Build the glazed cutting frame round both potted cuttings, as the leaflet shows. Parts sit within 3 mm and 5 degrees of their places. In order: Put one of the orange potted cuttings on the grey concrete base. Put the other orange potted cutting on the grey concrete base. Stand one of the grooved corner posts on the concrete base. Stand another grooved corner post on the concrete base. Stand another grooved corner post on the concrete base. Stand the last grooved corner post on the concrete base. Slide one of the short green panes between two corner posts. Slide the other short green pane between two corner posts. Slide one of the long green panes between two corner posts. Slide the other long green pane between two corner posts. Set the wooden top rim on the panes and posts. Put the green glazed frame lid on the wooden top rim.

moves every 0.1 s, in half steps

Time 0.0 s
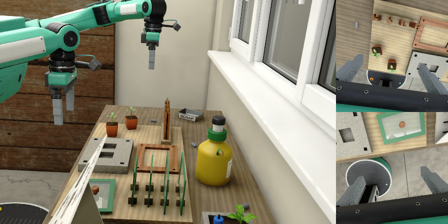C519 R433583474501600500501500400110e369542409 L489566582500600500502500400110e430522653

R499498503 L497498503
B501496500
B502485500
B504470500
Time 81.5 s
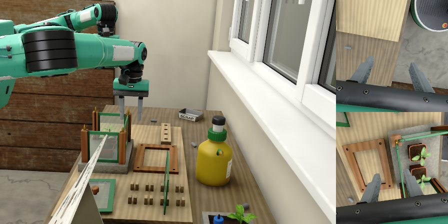C519 R477596512501600500400501499050e439530428 L440574603500600501400500499070e385537675

R552490413
R552502411
R552510411
R550514413
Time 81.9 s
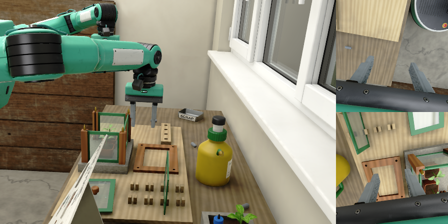C519 R489595494500600500400500499050e436531418 L440574603500600501400500499070e385537675

R550516413
R552514413
R552512413500502498500
R548514417
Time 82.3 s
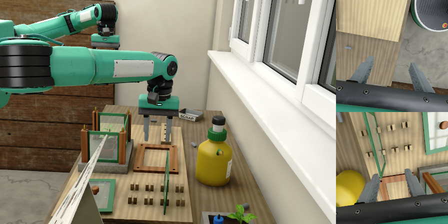C519 R500599476500600500400500500050e433535411 L440574603500600501400500499070e385537675

R541512428
R534508438
R526506453e500506498
R517504468e502500504
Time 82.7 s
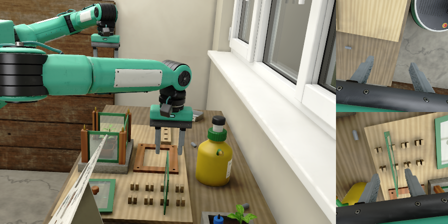C519 R508601463501600500400501500050e432538409 L440574603500600501400500499070e385537675

R507500485
R500498496
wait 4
R498498500
hold
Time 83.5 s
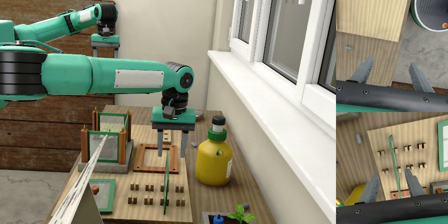C519 R509601461501600499400501500050e432537409 L440574603500600501400500499070e385537675

R498498500
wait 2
R491514511500500500476
R484532520
R484546520
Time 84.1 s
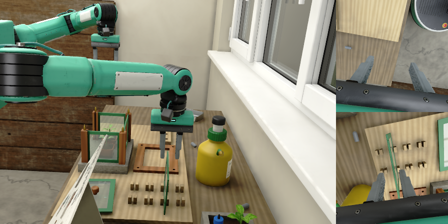C519 R508605463501600499400501500026e432539409 L440574603500600501400500499070e385537675

R487548513
R491544507
R494536503
R498520500502500500500
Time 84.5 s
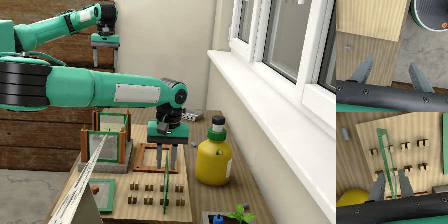C519 R506614465501600499400501500026e433543409 L440574603500600501400500499070e385537675

R498510498
hold
hold
R498498500500500500474
